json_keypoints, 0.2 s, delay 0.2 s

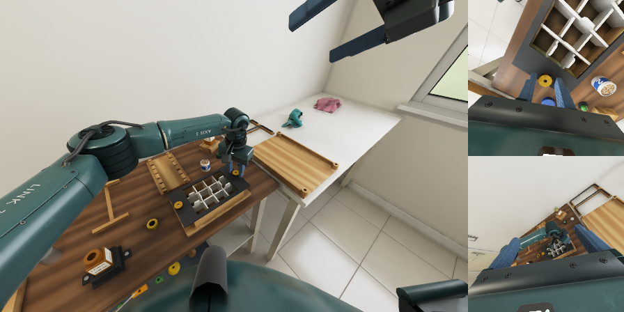R 402 -177 479, 69 50 -52, 32 -86 -40, 110. L 511 -58 76, 0 0 -100, 61 79 0, 36. Base. Camera 113 -9 500, 75 -8 -66, -11 -99 0
{"right": {"points": [318.9, -237.1, 541.1, 381.4, -121.4, 504.6, 423.2, -233.2, 453.2]}, "left": {"points": [511.3, -57.9, 196.2, 528.2, -35.7, 76.1, 493.7, -80.4, 76.2]}, "base": [0.0, 0.0, 0.000]}

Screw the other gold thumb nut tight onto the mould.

{"right": {"points": [318.9, -237.2, 541.0, 381.3, -121.4, 504.5, 423.2, -233.3, 453.1]}, "left": {"points": [510.4, -57.8, 196.0, 505.9, -29.4, 76.0, 514.6, -86.8, 76.1]}}
